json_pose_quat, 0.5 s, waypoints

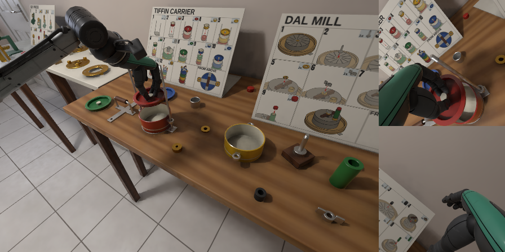R 560 -376 348, 53 0 -85, 85 0 53, 96, tips 15 -12 123, 21 106 124, 4 106 125, -13 107 122, -28 104 102. L 572 307 118, 1 7 -100, -97 23 1, 10, tips 15 -35 124, 24 -59 125, 6 -62 126, -10 -43 56, -22 -42 51. Base. Head 20 28. Camera 193 31 380, 69 30 -66, 33 -94 -8
{"right": {"position": [0.560, -0.376, 0.348], "rotation": [0.194, 0.679, 0.680, 0.195], "gripper": 0.096, "thumb": [0.015, -0.012, 0.123], "index": [0.021, 0.106, 0.124], "middle": [0.004, 0.106, 0.125], "ring": [-0.013, 0.107, 0.122], "little": [-0.028, 0.104, 0.102]}, "left": {"position": [0.572, 0.307, 0.118], "rotation": [0.027, -0.619, 0.784, 0.025], "gripper": 0.010, "thumb": [0.015, -0.035, 0.124], "index": [0.024, -0.059, 0.125], "middle": [0.006, -0.062, 0.126], "ring": [-0.010, -0.043, 0.056], "little": [-0.022, -0.042, 0.051]}, "base": [0.000, 0.000, 0.000], "head": [0.347, 0.489]}

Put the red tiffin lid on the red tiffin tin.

{"left": {"position": [0.572, 0.307, 0.093], "rotation": [0.027, -0.620, 0.784, 0.024], "gripper": 0.000, "thumb": [0.016, -0.044, 0.122], "index": [0.023, -0.055, 0.124], "middle": [0.006, -0.057, 0.124], "ring": [-0.010, -0.044, 0.055]}}
